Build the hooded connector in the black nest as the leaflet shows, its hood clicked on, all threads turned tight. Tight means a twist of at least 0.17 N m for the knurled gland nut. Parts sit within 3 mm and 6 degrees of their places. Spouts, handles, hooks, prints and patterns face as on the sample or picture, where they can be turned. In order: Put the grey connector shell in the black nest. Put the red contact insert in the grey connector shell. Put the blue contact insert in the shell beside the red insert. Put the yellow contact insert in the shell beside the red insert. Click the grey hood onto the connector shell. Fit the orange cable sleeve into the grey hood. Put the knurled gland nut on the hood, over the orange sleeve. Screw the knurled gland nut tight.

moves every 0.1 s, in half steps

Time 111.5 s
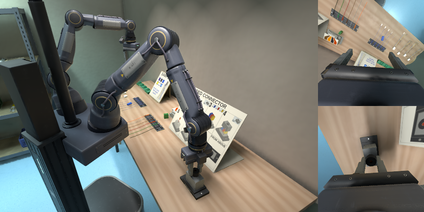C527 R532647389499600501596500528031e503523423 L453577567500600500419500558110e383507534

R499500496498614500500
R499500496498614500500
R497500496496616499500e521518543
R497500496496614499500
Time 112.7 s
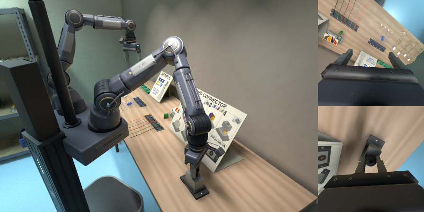C527 R532647389500600500438500422031e514536444 L453577567500600500419500558110e383506534

R498498500500570500500
R496498497500538500500
hold
R498498500
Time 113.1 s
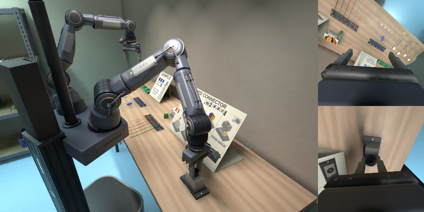C527 R532647389500600500421500439031e515538446 L453577567500600500419500558110e383506534

R498498500500500500500
hold
R498498500500500500510
hold
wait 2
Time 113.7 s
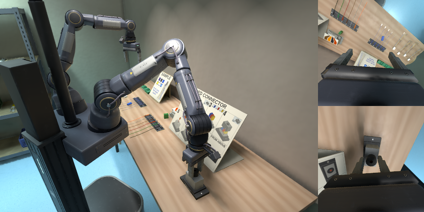C527 R532647389499600500421500439041e515538446 L453577567500600500419500558110e383506534

R496498499500496498500
R496498499500474498500
R498498500500448500500
R498498500500420500500
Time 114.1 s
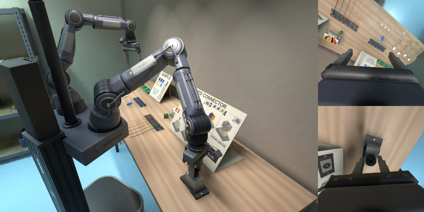C527 R532647389500600500434500425041e514536445 L453577567500600500419500558110e383506534

R498498500500398500500e491480479
R496498499500386500500
R498498500500384500500
R498498500500386500500
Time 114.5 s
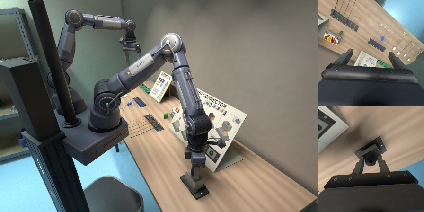C527 R532647389500600500509500400041e511531439 L453577567500600500419500558110e383506534

R498498500500386500500
R498498500500388500500
R498498500502386500500
R498498500502384500500
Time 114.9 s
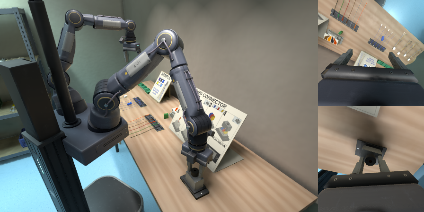C527 R532647389500600500581500441041e508527432 L453577567500600500419500558110e383506534

R498498500500384500500
R496498499500384500500
R496498499500384500500
R498498500500384500500
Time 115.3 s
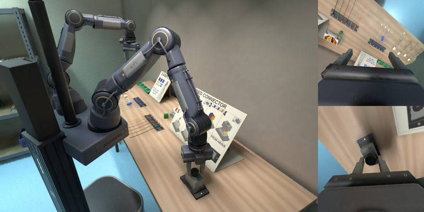C527 R532647389500600500597500523041e504524424 L453577567500600500419500558110e383506534

R498498500500386500500
R498498500502386500500
R496498499502384500500
R498498500500386500500
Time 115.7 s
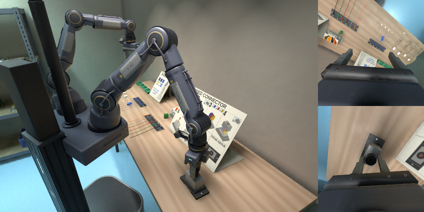C527 R532647389500600500547500588041e501522418 L453577567500600500419500558110e383506534

R498498500500384500500
R498500500500386500500
R498498500500388500500
R496498499500388500500
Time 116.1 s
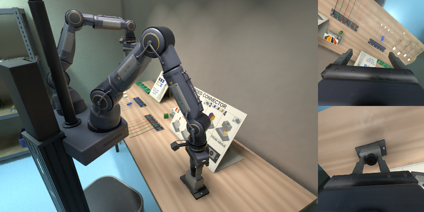C527 R532647389500600500463500593041e498521412 L453577567500600500419500558110e383506534

R496498499500386500500
R498498500500384500500
R498498500500386500500
R498498500502384500500
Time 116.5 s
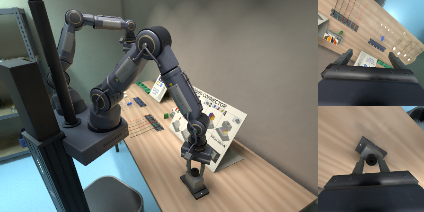C527 R532647389500600499405500533041e495521406 L453577567500600500419500558110e383506534

R496498499502388500500
R498500500500386500500
R498500500500390500481
R498498500500412500500
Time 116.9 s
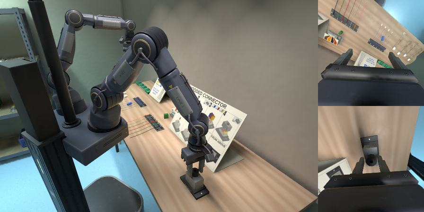C527 R532647389499600500412499452041e492522400 L453577567500600500419500558110e383506534

R496498499500436498500
R496498499500468498500
R498498500
hold
